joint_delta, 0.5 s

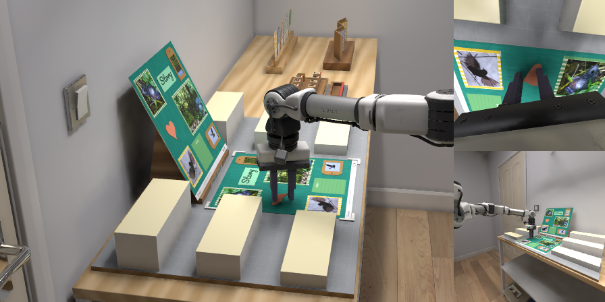R joints -42 95 98 84 84 83 40, 823 4 35, 0 0 -100, 99 15 0, 26. Torso joints 614. Base. Camera 870 1349 746, 5 -91 -41, -100 -4 -3

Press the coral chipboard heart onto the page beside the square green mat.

R511501502481497500433500
